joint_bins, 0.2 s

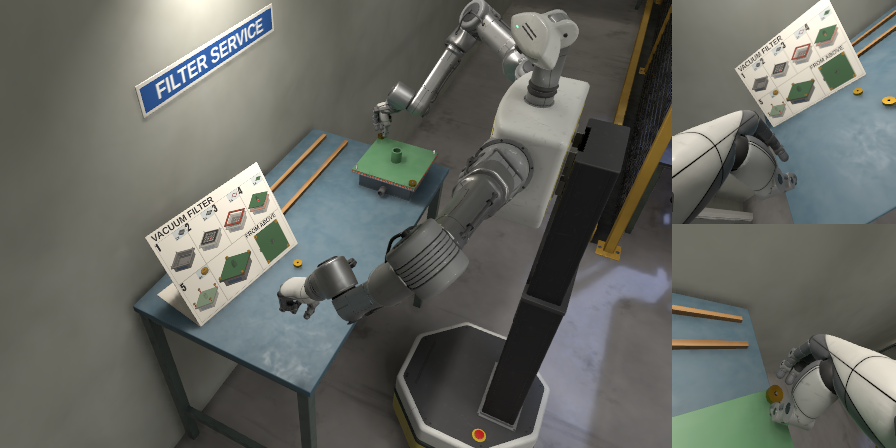R joints 78 69 -122 110 33 -59 134, 614 -420 119, 0 -1 -100, 72 -70 0, 36, tips 14 24 134, 26 76 135, 6 76 135, -11 43 71. L joints 35 109 -91 123 -14 -18 113, 422 504 173, 0 -1 -100, -100 0 0, 9, tips 16 -33 134, 16 -69 135, 7 -47 80, -11 -44 71. Torso joints 854. Base. Camera -51 1210 1250, 34 -65 -68, -88 -47 0

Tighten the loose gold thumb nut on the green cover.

119 145 127 116 74 195 79 88 128 128 128 128 128 128 128 128 128 128 128 128 128 128 128 127 128 128 128 23 128 128 128 128 128 128 128 128 128 128 128 128 128 128 128 128
